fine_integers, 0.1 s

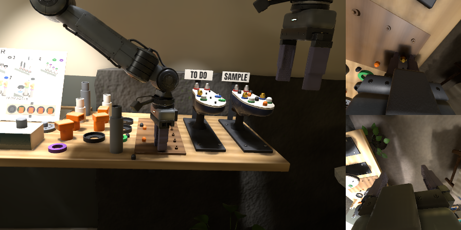R 525 -101 286, 0 0 -100, 0 -100 0, 94. L 284 186 23, 0 0 -100, 26 -96 0, 27. Base. Camera 239 -600 345, 10 96 -27, 99 -8 6
52491,-10062,28551,31415,1,1,9400,28418,18649,2258,31123,4187,-19,2662,0,0,0

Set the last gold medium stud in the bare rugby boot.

52491,-10060,28555,31416,1,1,9400,28422,18652,2265,31125,4185,-16,1008,2,0,0
